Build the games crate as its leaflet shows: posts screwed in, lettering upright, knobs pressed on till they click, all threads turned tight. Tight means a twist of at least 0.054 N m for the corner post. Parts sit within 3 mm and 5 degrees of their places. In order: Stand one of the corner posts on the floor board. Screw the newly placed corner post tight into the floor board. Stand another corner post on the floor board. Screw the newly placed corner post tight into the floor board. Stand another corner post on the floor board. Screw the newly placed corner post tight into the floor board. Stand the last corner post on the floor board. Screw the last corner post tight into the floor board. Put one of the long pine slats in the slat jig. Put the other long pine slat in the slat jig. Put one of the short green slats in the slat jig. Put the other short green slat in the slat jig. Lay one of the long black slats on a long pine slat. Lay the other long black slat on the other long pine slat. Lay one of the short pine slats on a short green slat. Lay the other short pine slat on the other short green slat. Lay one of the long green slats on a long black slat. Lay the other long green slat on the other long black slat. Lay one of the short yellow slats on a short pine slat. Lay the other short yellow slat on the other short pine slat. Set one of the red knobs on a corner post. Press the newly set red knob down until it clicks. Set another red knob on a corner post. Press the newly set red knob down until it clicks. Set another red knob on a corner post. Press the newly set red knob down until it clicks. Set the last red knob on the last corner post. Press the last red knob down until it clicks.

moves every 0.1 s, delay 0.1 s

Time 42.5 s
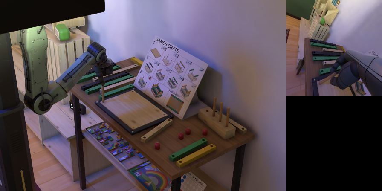C531 R447786750502600502516497599001t511542649i531571651m508554584r486551575e387763665

Rt502508499i499493499
Rt507509499i495491498
Rt508508499i495492498
Rt508505499i497496498
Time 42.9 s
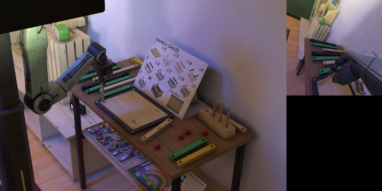C531 R447786750502600502516497599000t509548649i531564650m508554584r486551575e387763665

hold
Rt509504499i497496498
Rt509505498i496495498
Rt510505498i496495498
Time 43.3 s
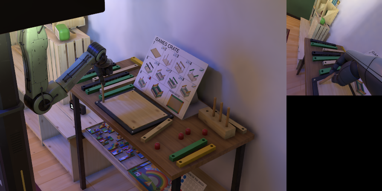C531 R447786750502600502516497599000t511547649i529566650m508554584r486551575e387763665

Rt510507497i496494497
Rt510508497i497493497
hold
Ri499492498
